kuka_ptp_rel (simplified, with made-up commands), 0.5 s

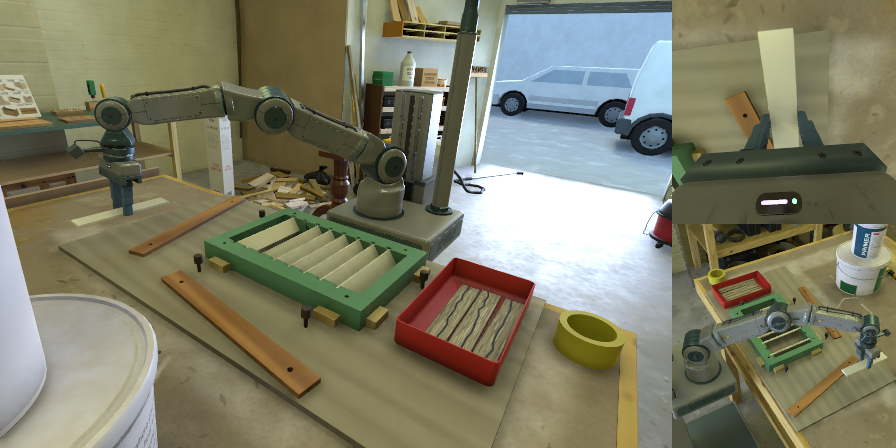R joints 26 60 -18 39 17 78 -36, 670 -378 99, 8 -3 -100, -3 -100 3, 39. Torso joints 502. Base. Camera 1096 547 463, -76 -52 -40, -58 81 4

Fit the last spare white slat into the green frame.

PTP_REL {A1 -18.78, A2 -18.31, A3 -10.10, A4 38.68, A5 -9.20, A6 -24.86, A7 5.96}
GRIP(24.8)
